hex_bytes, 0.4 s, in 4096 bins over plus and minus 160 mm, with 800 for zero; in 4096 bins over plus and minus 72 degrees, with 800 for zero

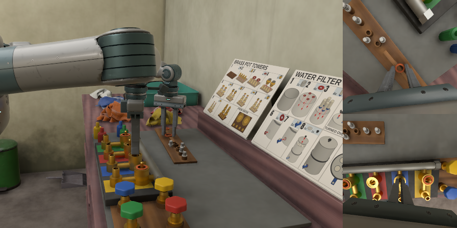R -100 357 924, 0 100 0, 9 0 -100, 7. L 5 415 1285, 0 100 0, -96 0 29, 35. Base. Camera 1277, 1 25 97, 100 -4 0

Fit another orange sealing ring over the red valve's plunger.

800800800800800800D7E800800800800800800C46800800800
